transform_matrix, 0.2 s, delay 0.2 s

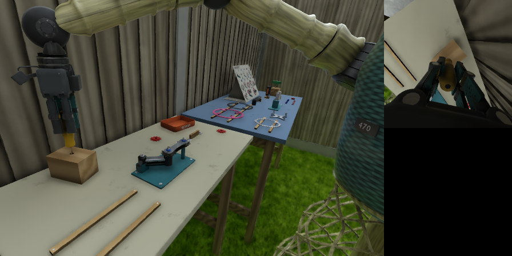R 935 -77 160, 0 -1 -100, 27 -96 1, 24. Camera 609 415 369, -2 -93 -38, -100 0 6
matrix: 0.964 0.266 -0.004 0.935 0.266 -0.964 -0.007 -0.077 -0.006 0.005 -1.000 0.160; gripper: 0.024

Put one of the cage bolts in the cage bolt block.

matrix: 0.964 0.266 0.001 0.935 0.266 -0.964 -0.008 -0.077 -0.001 0.008 -1.000 0.159; gripper: 0.054
